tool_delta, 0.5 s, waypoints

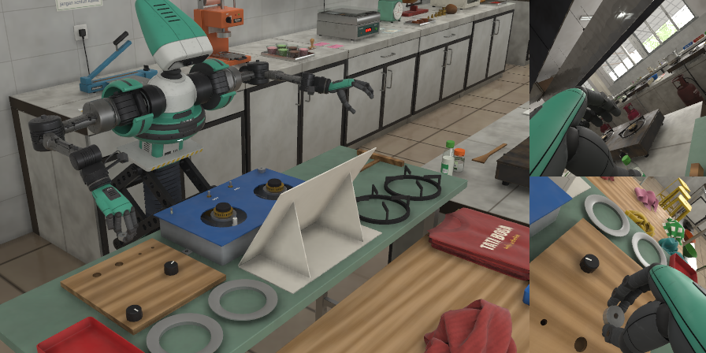R -371 759 1376, 0 100 -1, 78 0 -63, 20, tips 16 29 124, 23 63 125, 6 64 125, -10 43 56, -22 42 51. L 361 646 2185, 69 71 -17, -69 71 16, 73, tips 15 -3 125, 21 -91 126, 4 -91 125, -12 -91 122, -27 -91 108. Base. Camera 872, 0 40 92, 100 0 0

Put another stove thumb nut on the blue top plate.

R621469462501501459485t502525491i498489496m499488495r500500500l500500500 L500500500500500500499t500500500i500500500m500500500r500500500l500498499 B500500500
